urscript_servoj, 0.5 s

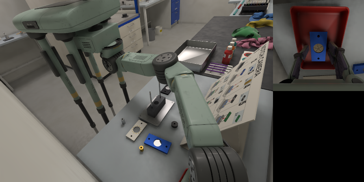R joints 11 101 95 53 77 93 39, 754 -410 25, 0 0 -100, -98 22 0, 60. Torso joints 612. Base. Camera 722 -529 532, -46 62 -64, 86 48 -16
servoj([0.1934, 1.7694, 1.6666, 0.9275, 1.3525, 1.6165, 0.6727])
rq_move(127)
set_torso([0.612])
set_base([0.000, 0.000, 0.0000])

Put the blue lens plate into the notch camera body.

servoj([0.0052, 1.8484, 1.5652, 1.2685, 1.3055, 1.6588, 0.9231])
set_base([0.000, 0.000, -0.0001])
